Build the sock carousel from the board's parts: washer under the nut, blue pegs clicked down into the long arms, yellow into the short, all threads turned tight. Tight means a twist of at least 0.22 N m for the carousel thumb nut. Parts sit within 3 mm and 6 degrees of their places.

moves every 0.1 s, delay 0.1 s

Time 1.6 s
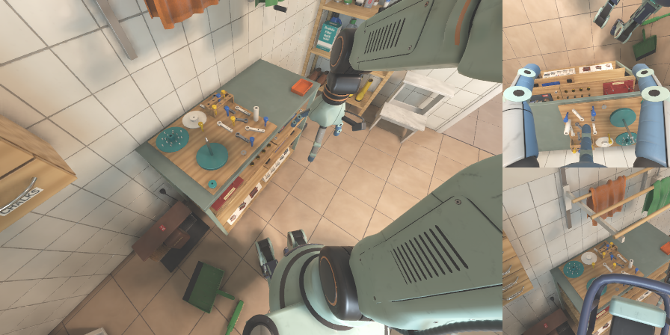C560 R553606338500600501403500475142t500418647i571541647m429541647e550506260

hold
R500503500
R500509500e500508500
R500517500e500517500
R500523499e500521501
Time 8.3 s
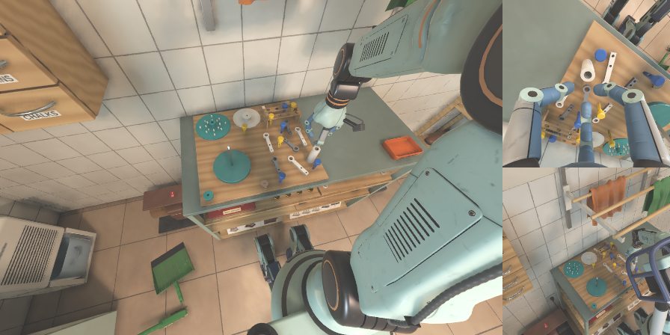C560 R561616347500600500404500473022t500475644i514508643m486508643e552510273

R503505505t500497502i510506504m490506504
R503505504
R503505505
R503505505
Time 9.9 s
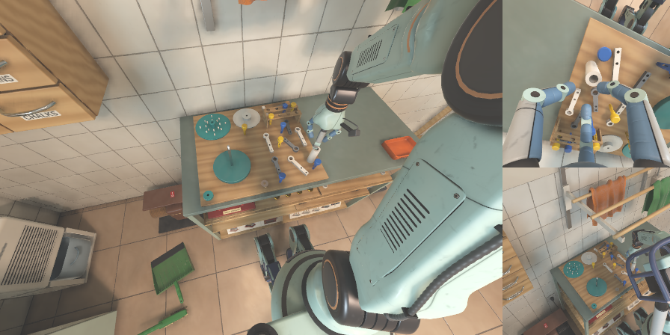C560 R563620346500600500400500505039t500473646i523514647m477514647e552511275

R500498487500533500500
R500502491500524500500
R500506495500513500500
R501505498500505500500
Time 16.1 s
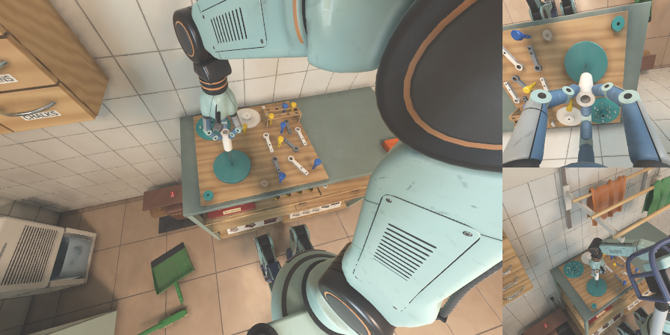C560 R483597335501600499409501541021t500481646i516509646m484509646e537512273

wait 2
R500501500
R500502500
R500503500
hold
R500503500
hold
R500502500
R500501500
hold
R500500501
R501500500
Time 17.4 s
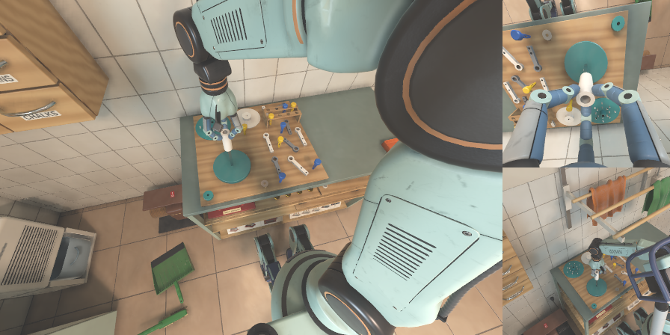C560 R483597335501600499409501541021t500481646i516509646m484509646e537512274

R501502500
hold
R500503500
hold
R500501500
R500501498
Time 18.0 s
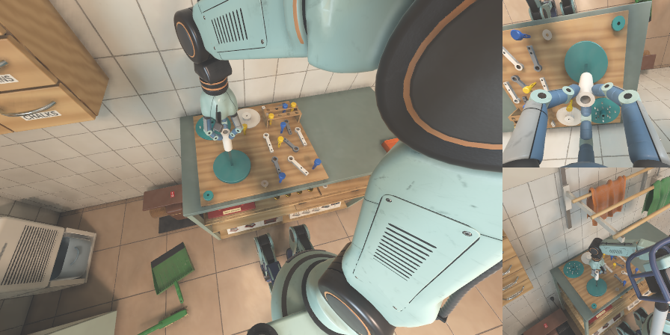C560 R483597335501600499409501541021t500481646i516509646m484509646e537512274

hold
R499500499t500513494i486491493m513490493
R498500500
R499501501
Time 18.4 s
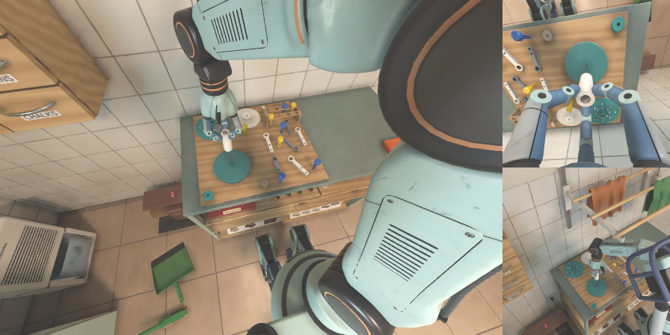C560 R483597335501600499409501541021t500481646i516509646m484509646e537512273

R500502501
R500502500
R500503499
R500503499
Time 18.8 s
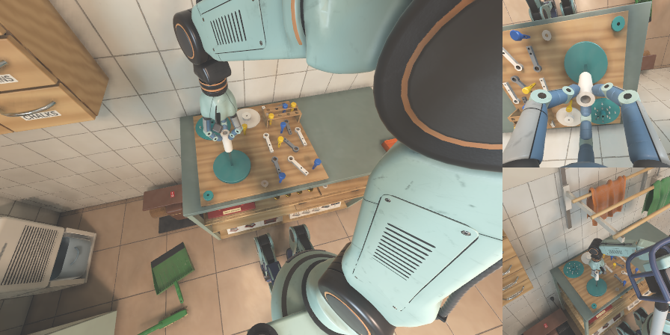C560 R483598335501600499409501541021t500481646i516509646m484509646e537512274

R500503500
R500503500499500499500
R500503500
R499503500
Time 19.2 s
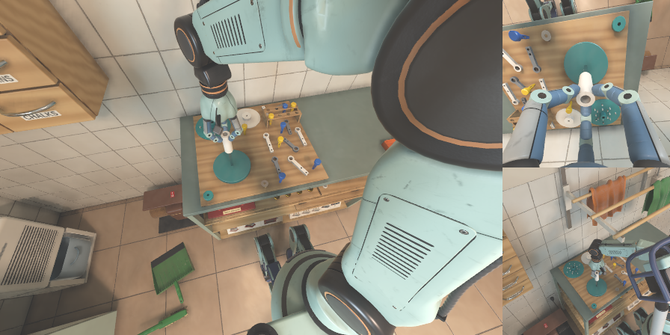C560 R483600334502600498409502541021t500481646i516509646m484509646e536512274

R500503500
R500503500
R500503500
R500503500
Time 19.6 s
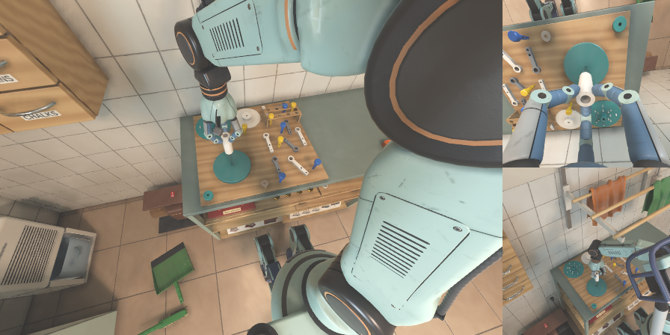C560 R483601335502600498409502541021t500481646i516509646m484509646e536512275

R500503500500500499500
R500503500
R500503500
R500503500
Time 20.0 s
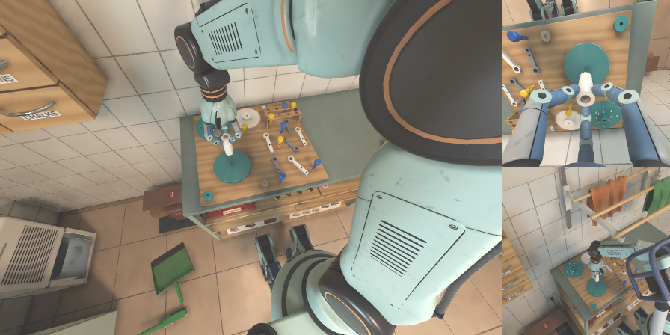C560 R483602334503600498409503541021t500481646i516509646m484509646e536513275

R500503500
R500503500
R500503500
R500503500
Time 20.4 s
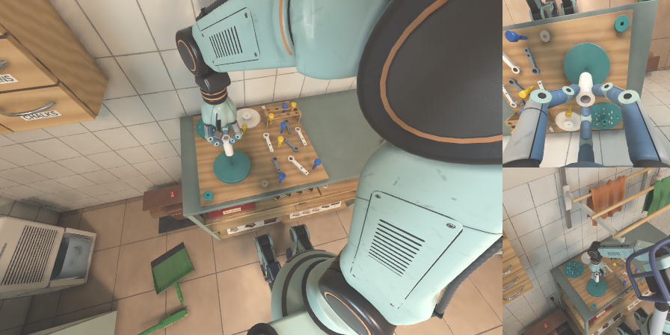C560 R483604334503600498409503541021t500481646i516509646m484509646e535513275

R500503500499501500500
R500503500
R500503500500500500500
R500503499
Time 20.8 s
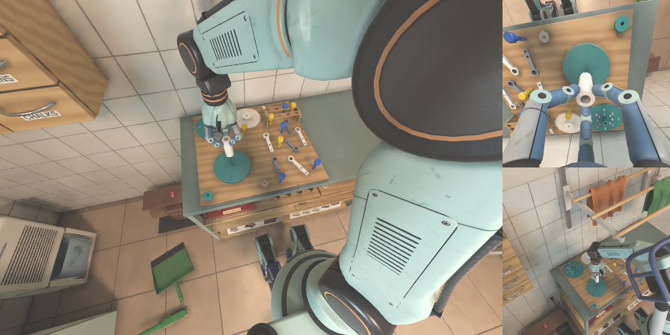C560 R483605334503600497409504541021t500481646i516509646m484509646e535513276

R500503499
R500503500
R501503500
R501503500
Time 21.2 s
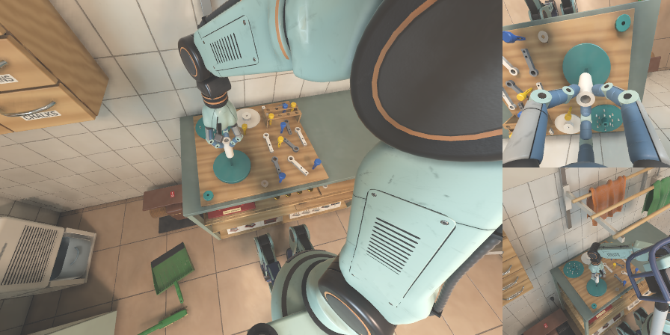C560 R483606334503600497409504541021t500481646i516509646m484509646e535513276

R500503500
R500503500500500499500
R500503500
R500503500
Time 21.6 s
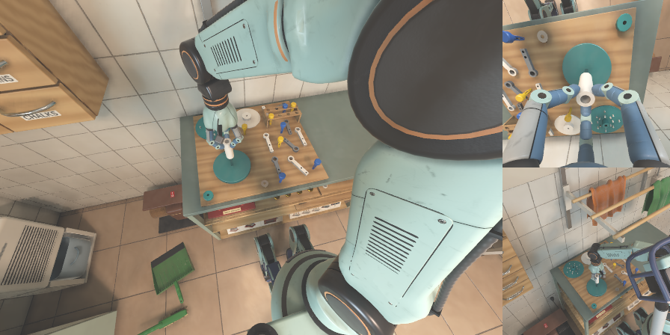C560 R483608334503600497409504541021t500481646i516509646m484509646e534514277

R500503500
R500503500
R500503500
R500503500
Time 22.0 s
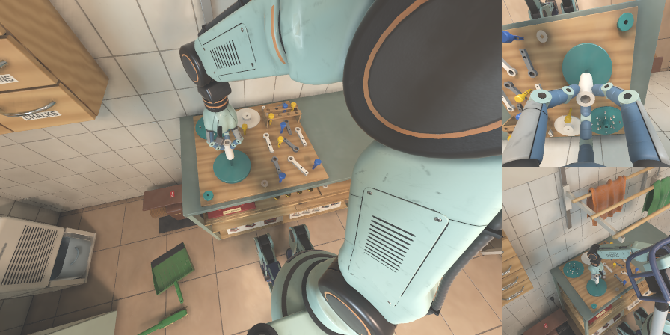C560 R483609334504600497409504541021t500481646i516509646m484509646e534514277

R500503500
R500503500
R500503499
R500503499i487490492m514491492
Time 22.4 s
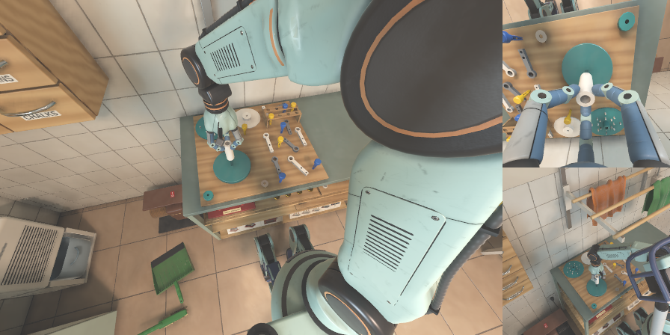C560 R483610334504600497409504541021t500481646i516509646m484509646e534514277

R500503500
R501503500
R501503500
R500503500
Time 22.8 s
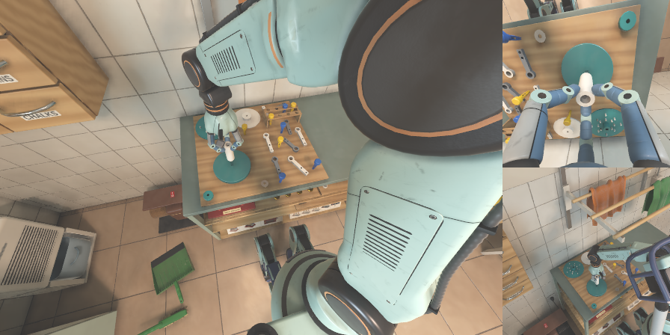C560 R483612334504600497409504541021t500481646i516509646m484509646e534514278

R500503500
R500503499
R500503499
R500503500
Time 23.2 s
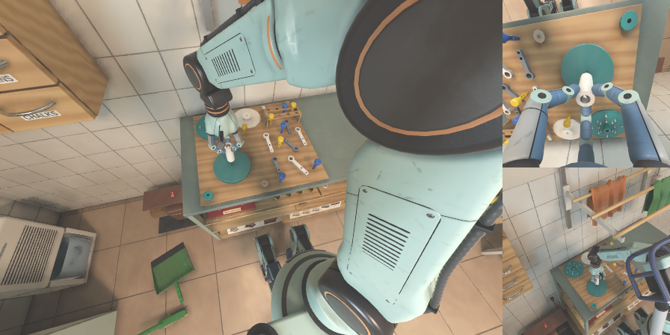C560 R483613334504600497409504541021t500481646i516509646m484509646e533515278

R500503500
R500503500
R500503500
R500503499
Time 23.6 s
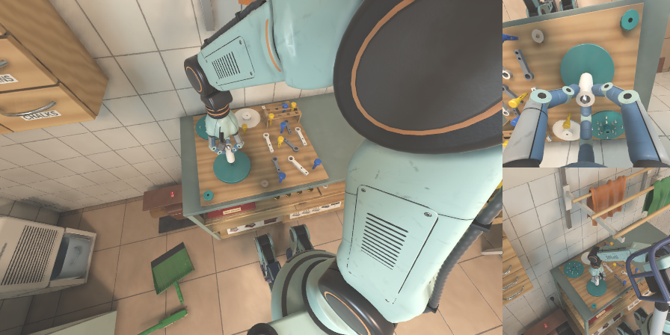C560 R483615334504600497409504541021t500481646i516509646m484509646e533515278

R500502499
R500502500500500501500
R500503500
R500503500
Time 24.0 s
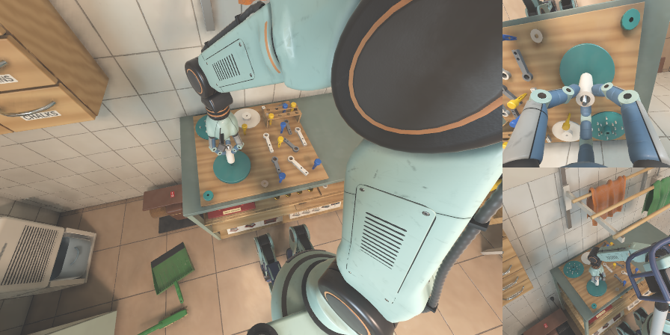C560 R483616334503600497409504541021t500481646i516509646m484509646e533515278

R500503500
R500503499
R501503499
R500502500
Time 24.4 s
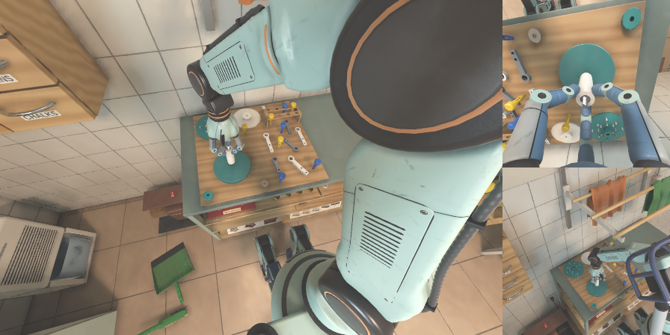C560 R483617334503600498409503541021t500481646i516509646m484509646e533515279

hold
R500500500501500500500
hold
hold
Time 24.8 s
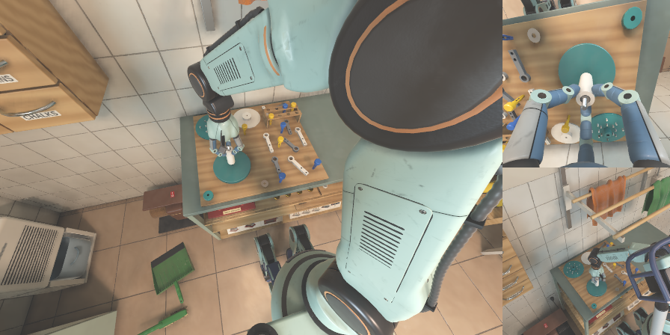C560 R483617334503600498409503541021t500481646i516509646m484509646e533515279

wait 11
Rt500514493i487490493m513490493
hold
hold
R500503500
R500506500
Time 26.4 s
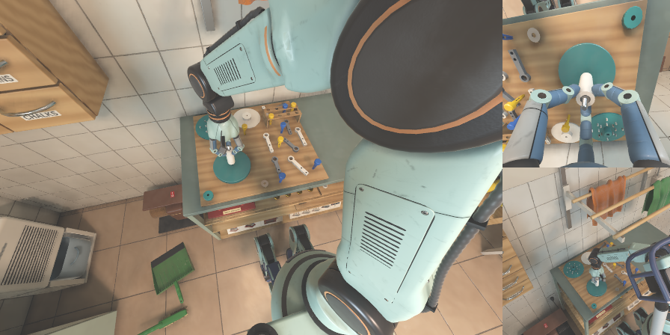C560 R483618334503600498409503541021t500481646i516509646m484509646e533515279

R500511500500500501500
R501514500
R501512500
R500507500
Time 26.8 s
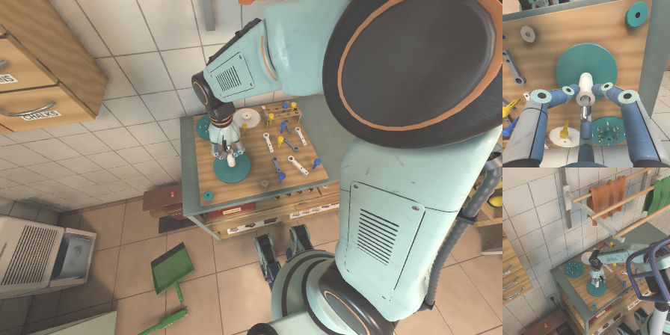C560 R483623334502600498409502541021t500481646i516509646m484509646e532516280

R500504499
hold
R500500500
hold
Rt500511495i490493495m510493495
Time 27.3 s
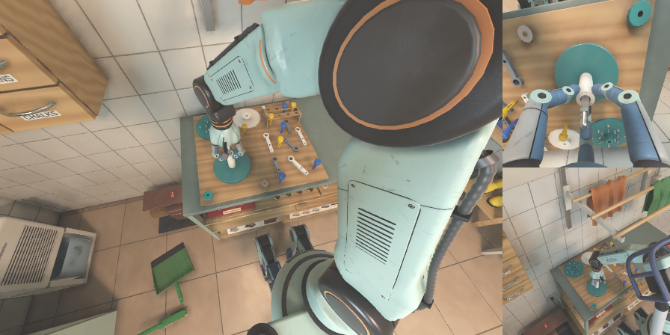C560 R483624334502600498409502541021t500481646i516509646m484509646e532516281

Rt500504499i497497499m504497499
R500499500t500499500i501500500m499500500
R500498500t500497500i503501500m497501500
R500498500t500495499i504502499m496502499
R500493500t500494500i506504500m494504500
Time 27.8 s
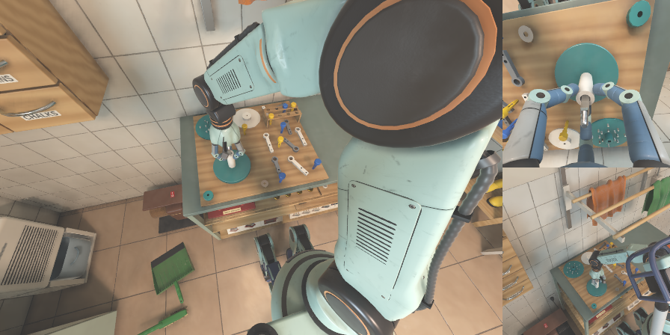C560 R483623334502600498409502541028t500477646i519510646m481510646e532516280

R500488500t500496500i504503500m496503500
R499485500
R499485500
R500490500
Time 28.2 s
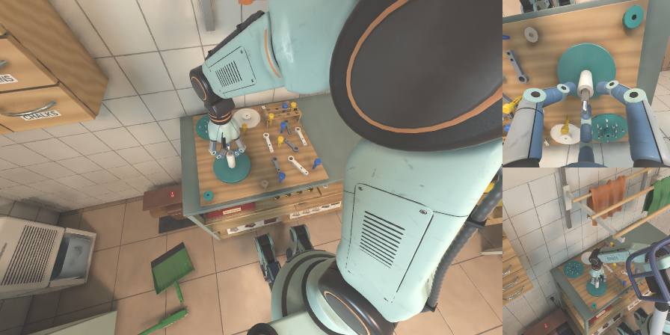C560 R483617334502600499409502541037t500474646i523513646m477513646e533515278

hold
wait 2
Rt500497501i503502501m498502501
Rt500484505i514508505m486508505
Rt500466505i531518505m469518505
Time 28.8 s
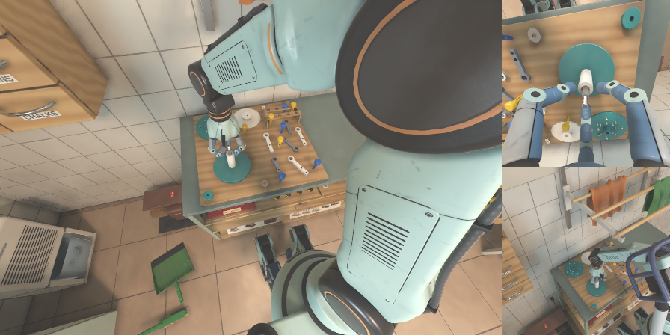C560 R483616334502600498409502541040t500472647i524514647m476514647e533515278

Rt500457501i541524500m459524500
Rt500463496i535520495m465520495
Rt500477495
Rt500488497
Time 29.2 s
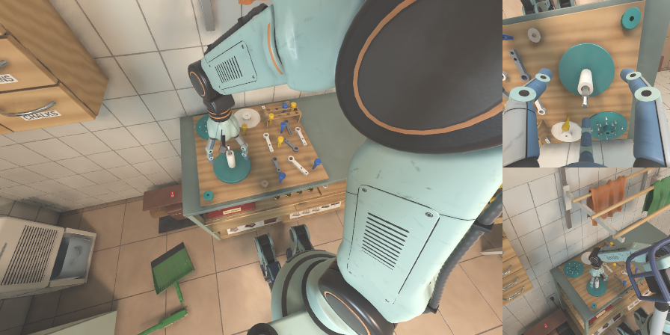C560 R483616334502600498409502541136t500425649i566538649m434538649e533515278

Ri503502499m497502499
hold
R500496500t500513500i489494500m511494500
R500490500i489494500m511494500
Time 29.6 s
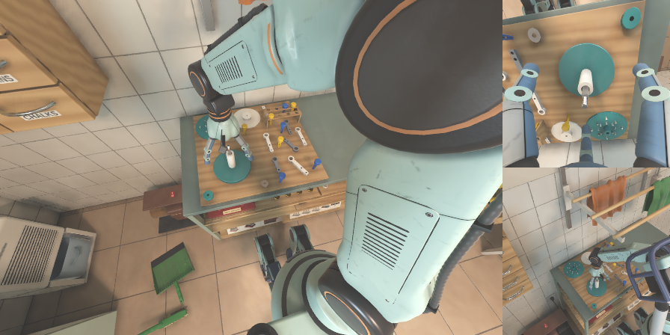C560 R483616334502600498409502541142t500417647i571541647m429541647e534515278

R503487498500501501500t500511499i491495499m509495499
R508489495500503500500t500507499i491495499m509495499
R513493493500504500500t500506500i490494500m510494500
R515500491500505500500t500505500i489494500m511494500
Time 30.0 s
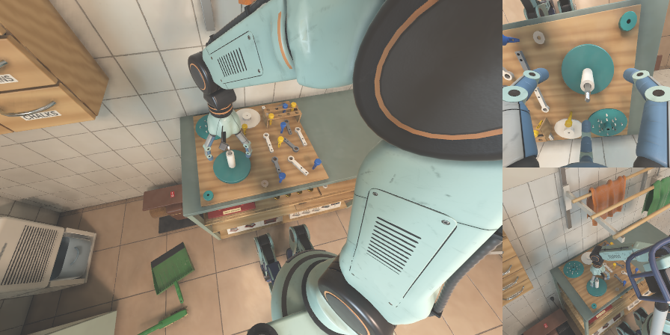C560 R485611333501600499410502544115t500433647i556533646m444533646e537512274

R516504490500506500500t500506500i489494500m511494500
R516506490500506500500t500507500i490494500m510494500
R515507491500506500500t500508500i490494500m510494500
R515509491500505500500t500509499i490494495m510494495
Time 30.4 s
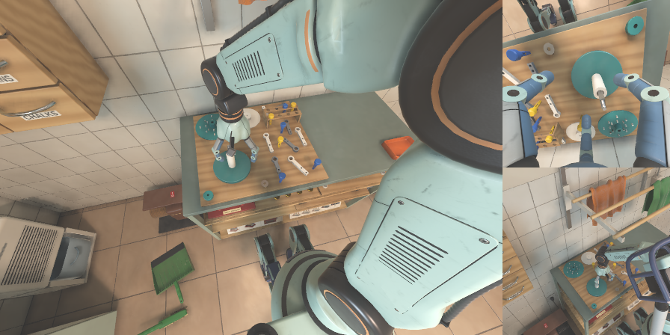C560 R492613329501600499414501551091t500441647i544525647m456525647e541510271

R514510491500505500500t500509500i490494492m510494492
R514511491500505500500t500509500i488493487m512493487
R513511492500505499500t500512496i490494490m510494490
R513512493500504499500t500512492i492495494m508495494
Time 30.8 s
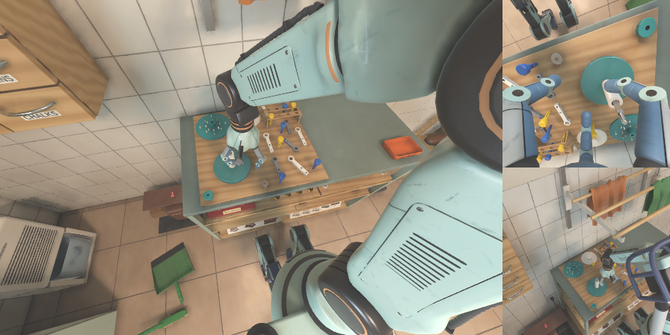C560 R499618325500600499419501558061t500452647i529517636m471517636e544509268

R512513493500504500500t500512489i497499498m503498498
R512514493500504500500t500513490i497499500m503499500
R512514493501504500500t500510494
R512514492501504500500t500504500i498498499m502499499
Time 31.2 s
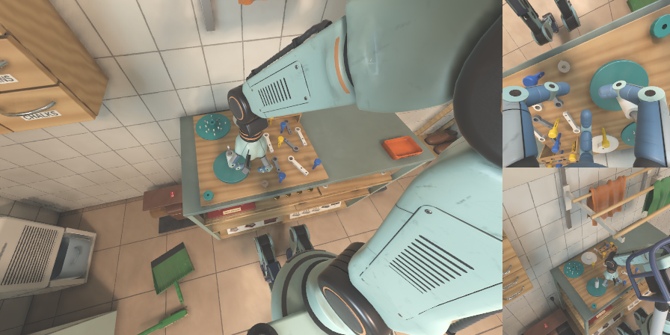C560 R504624322501600499422501563041t500470634i524514633m476514633e545509267

R511514493500504500500t500497503i494496497m506496497
R510514494500504500500t500496501i500499500m500499500
R510515494500504500500t500501497i501501501
R511515493500504500500t500503497
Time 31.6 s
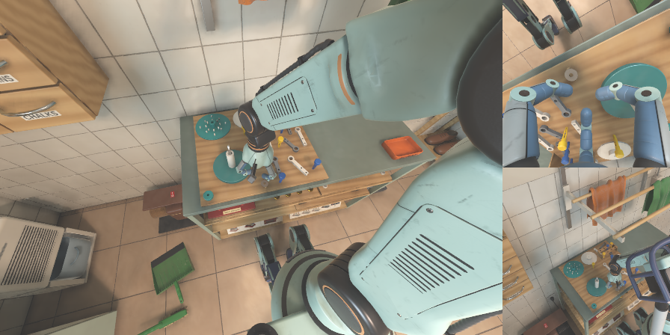C560 R509630319500600500426500568037t500469635i521512632m479512632e545509268

R511515493500504500500t500503498
R510516494500503500500t500503499m499501500
R508516495500503500500t500502500
R506515496
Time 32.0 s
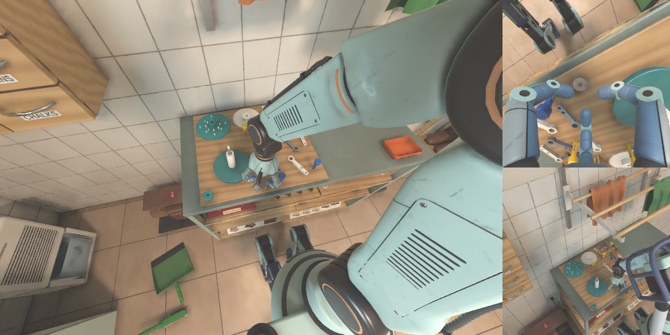C560 R513637316500600500430500572037t500473632i522513633m477513633e544509270

R504511498500501500500
R502505499
hold
hold
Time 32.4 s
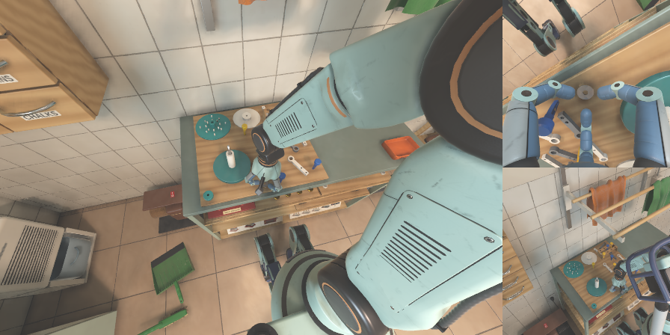C560 R515641315500600499431500573037t500474633i522513633m477513632e543510271

R500503499501501500500
R501507498
R501508499
R501506500
